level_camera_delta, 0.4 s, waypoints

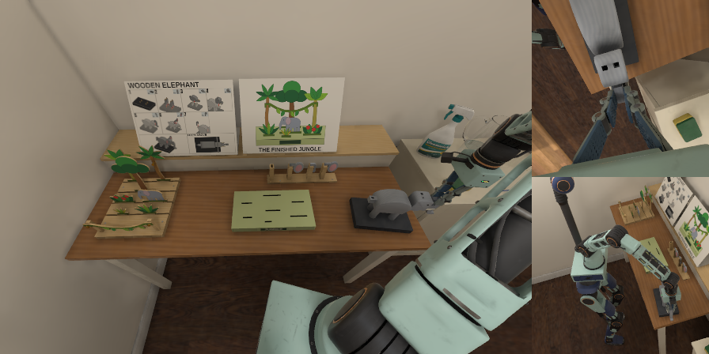R 593 585 379, 0 100 0, 10 0 99, 15. Base. Camera 746, 0 78 63, 100 0 0

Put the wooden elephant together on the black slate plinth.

R500508500500500500485
